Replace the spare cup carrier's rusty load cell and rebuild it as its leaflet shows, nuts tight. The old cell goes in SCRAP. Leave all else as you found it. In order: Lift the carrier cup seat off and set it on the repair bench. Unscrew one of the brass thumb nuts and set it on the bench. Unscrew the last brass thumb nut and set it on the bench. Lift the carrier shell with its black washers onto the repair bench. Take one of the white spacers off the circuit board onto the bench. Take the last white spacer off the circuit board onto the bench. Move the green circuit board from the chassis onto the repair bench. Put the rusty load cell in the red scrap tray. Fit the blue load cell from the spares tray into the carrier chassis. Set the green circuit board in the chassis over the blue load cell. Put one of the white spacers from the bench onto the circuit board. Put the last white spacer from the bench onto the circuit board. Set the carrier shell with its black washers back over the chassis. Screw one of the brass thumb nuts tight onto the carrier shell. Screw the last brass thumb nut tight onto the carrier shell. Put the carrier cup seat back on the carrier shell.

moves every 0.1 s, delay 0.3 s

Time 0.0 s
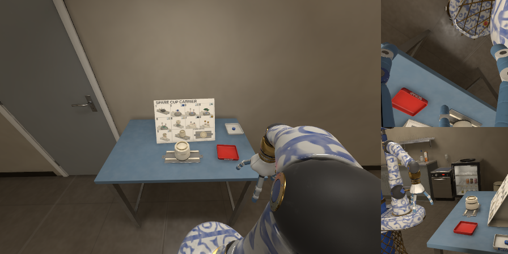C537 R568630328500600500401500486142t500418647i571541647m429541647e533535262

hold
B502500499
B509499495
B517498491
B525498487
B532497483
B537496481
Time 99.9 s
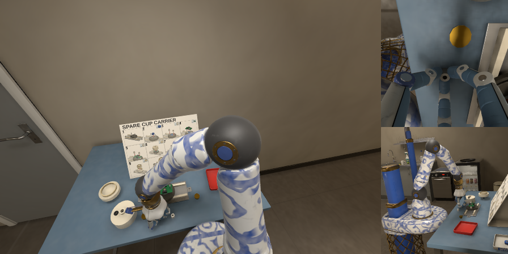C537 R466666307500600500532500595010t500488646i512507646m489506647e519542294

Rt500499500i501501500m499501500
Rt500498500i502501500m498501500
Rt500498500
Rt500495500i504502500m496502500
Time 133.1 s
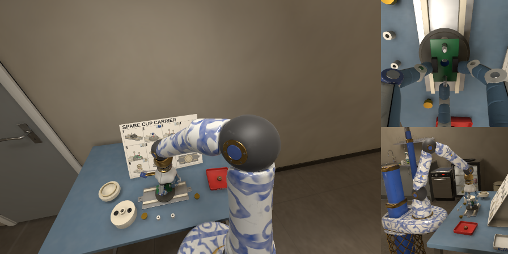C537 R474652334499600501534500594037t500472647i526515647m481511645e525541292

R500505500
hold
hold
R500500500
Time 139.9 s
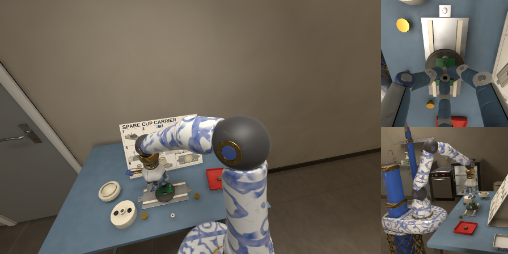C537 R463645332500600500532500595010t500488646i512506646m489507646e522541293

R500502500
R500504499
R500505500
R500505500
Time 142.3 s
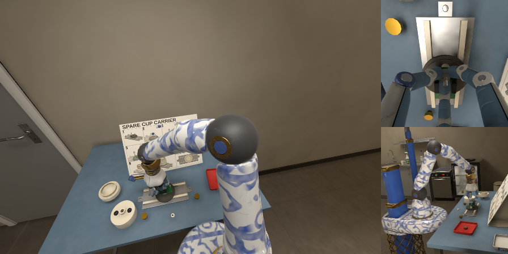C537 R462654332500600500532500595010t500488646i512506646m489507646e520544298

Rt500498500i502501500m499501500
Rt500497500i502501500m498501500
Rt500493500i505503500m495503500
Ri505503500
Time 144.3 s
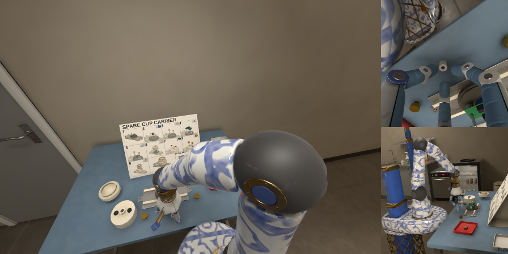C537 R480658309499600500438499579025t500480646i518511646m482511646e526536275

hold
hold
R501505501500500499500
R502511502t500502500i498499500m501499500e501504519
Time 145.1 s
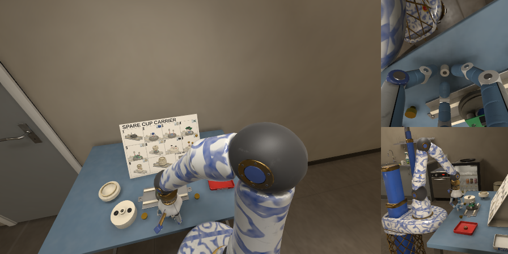C537 R481663309500600499434501575024t500481646i517510646m483510646e526537281

Rt500504500m503498500
Rt500504500i496497500m504498500
Rt500500501i496497500m504498500
Rt500502499i496498498m503498498
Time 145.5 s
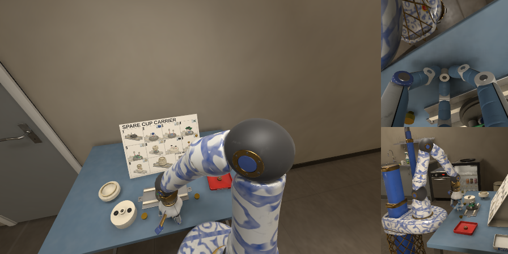C537 R481665309500600499434501575014t500486646i513507647m486508646e526539286

Rt500506497i492496495m507496496
Rt500509495i489494493m510494494
Ri490495494
hold
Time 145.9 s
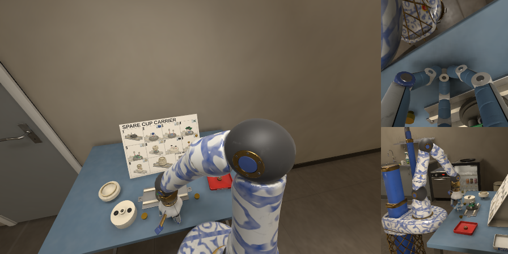C537 R481665309500600500434501575011t500487647i511506647m487507647e526539286

Ri491495495m510494494
hold
hold
R500497500
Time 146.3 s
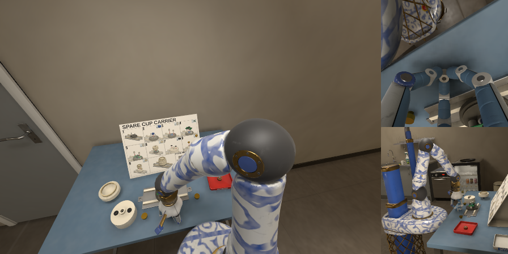C537 R481665309500600500434501575009t500488646i510506646m487507646e526539286

R500493500
R500486501
R499478505
R497474514
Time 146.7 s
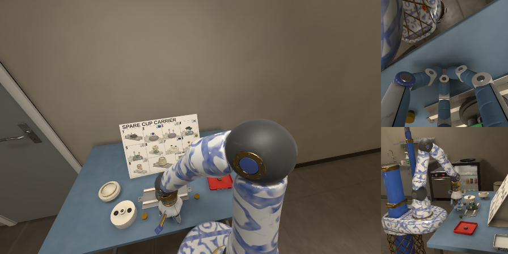C537 R481664309500600500434501575009t500488646i510506646m487507646e526538285

R495473524
R494473532
R493474536
R493477535
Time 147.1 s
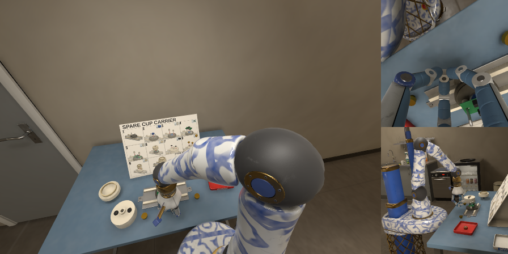C537 R480656312500600500434500575009t500488646i510506646m487507646e527537277

R494482532
R495493525
R497503517
R498506509
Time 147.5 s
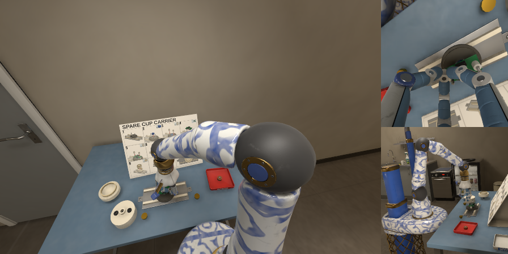C537 R477643328500600499434501575009t500488646i510506646m487507646e529537281

R499505502
R500503500
hold
Ri492494495m511495494
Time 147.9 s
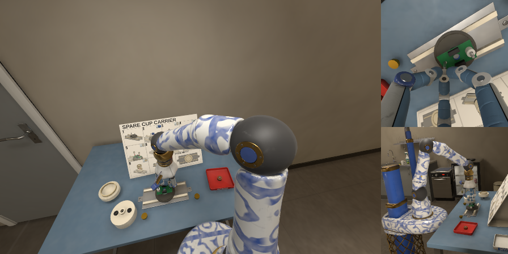C537 R476644335500600499434501575009t500488646i510506646m487507646e529540289

hold
hold
hold
R500501500
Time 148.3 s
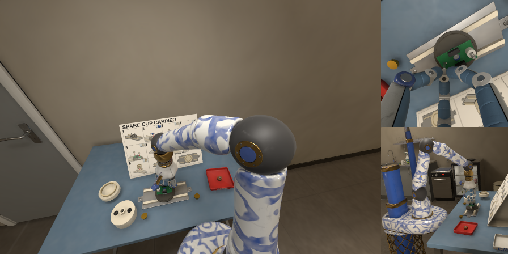C537 R476645335500600499434501575009t500488646i510506646m488507646e529540290

R500503500
R500504500
R500505500
R500505500
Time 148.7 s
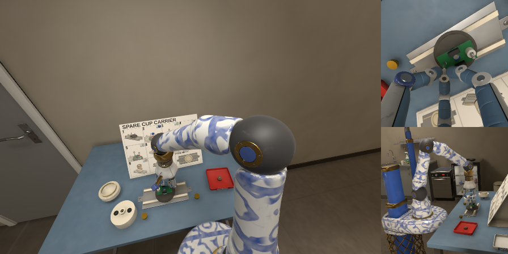C537 R476645335500600500434500575009t500488646i510505646m488507646e529540290

R500505500
R500504500501500501500i491496495
R500504500
R500505500500500500500
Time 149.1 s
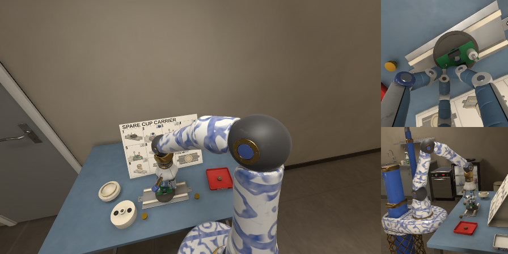C537 R476647335500600499434501575009t500488646i510505646m488507646e529540291

R500505500
R500505500
R501505500
R501505500
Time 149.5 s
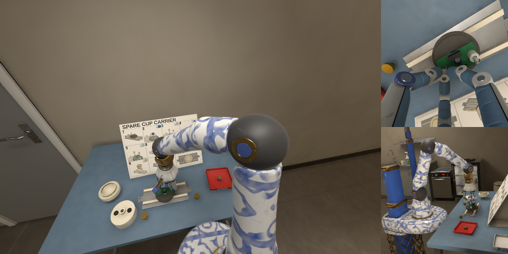C537 R476649335500600500434500575009t500488646i510506646m488507646e528541293

R500505500
R500504500
R500504500
R500504500
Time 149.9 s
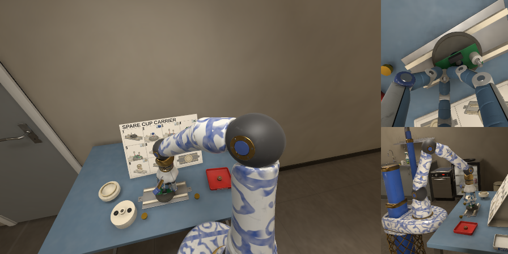C537 R476652335500600500434500575009t500488646i510506646m488507646e528541294

R500503500
hold
hold
R500500500m510494495
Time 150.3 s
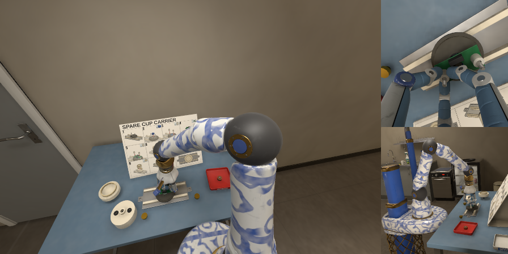C537 R476654335500600500434500575009t500488646i510506646m488507646e528542295

hold
hold
hold
R500500500
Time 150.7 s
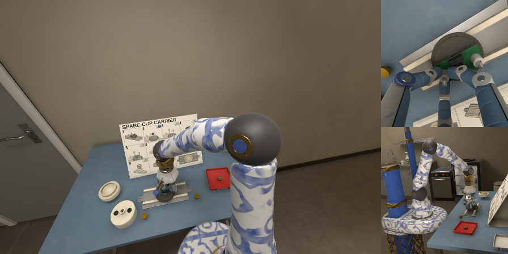C537 R476654335500600500434500575009t500488646i510506646m488507646e528542295

hold
hold
hold
hold
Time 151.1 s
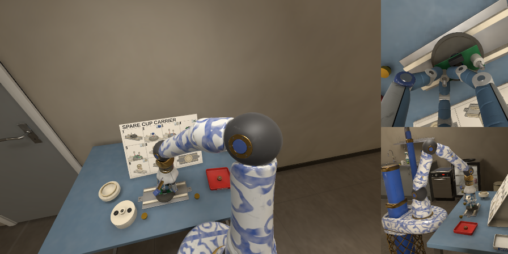C537 R476654335500600500434500575009t500488646i510506646m488507646e528542295

Rt500504498i495497498m506496497
R500501500t500501500i499500500m501500500
Rt500499500i501500500m499500500
Rt500498500i501501500m499501500
